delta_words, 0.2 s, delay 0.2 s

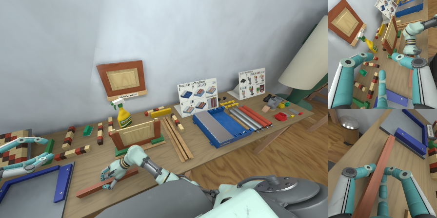R -314 672 200, -73 60 -33, -41 0 91, 10, tips 0 -25 146, 6 5 144, -4 5 145. L -416 361 196, 49 47 73, 83 0 -56, 49, tips 0 33 147, 28 -16 147, -28 -17 147. Base. Head -21 40. Camera 711, 0 64 77, 100 0 0

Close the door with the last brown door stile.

R up 61 away 1 tipaway 0 open 6t500527485i476484478m526482475 L right 0 open 1t500501500i500500499m500500500 B500500500
